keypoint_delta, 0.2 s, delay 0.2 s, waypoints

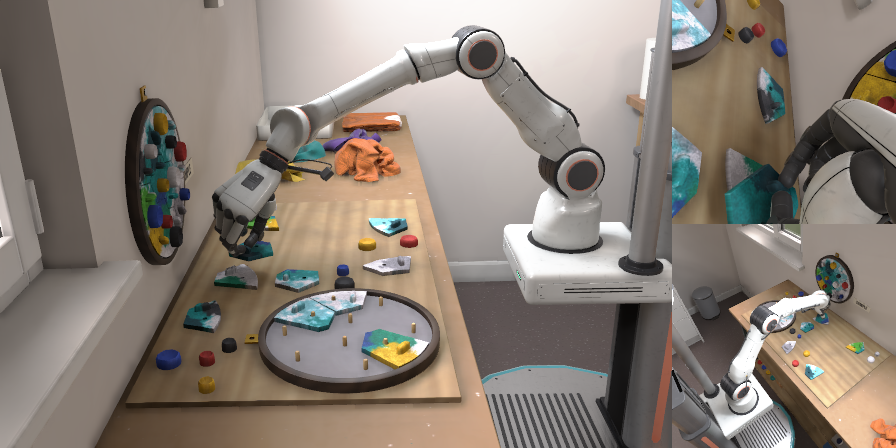R -229 602 1364, -27 94 19, -55 1 -83, 0, tips 25 51 154, 26 78 156, 9 61 97, -14 57 87, -29 54 77. Base. Camera 679, -2 37 93, 100 4 0

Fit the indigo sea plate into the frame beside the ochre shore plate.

R518499438518500515504500515t501512494i502489494m500500501r499500500l501500500 B500500500
